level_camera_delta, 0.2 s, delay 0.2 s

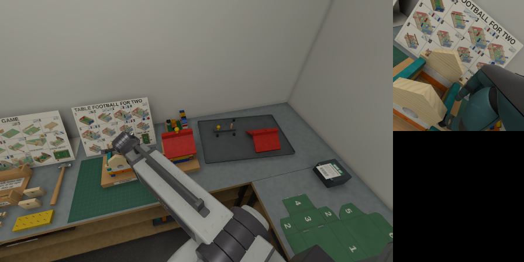R -340 743 556, -7 100 -3, -27 1 96, 11, tips 15 26 123, 15 68 123, 6 36 86, -9 31 78, -18 32 70. Base. Head -36 46. Camera 912, 0 72 69, 100 0 0

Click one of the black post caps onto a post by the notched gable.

R505505481501500500499t500501499i500500500m500500500r500499499l500500500 B500500500 E501500
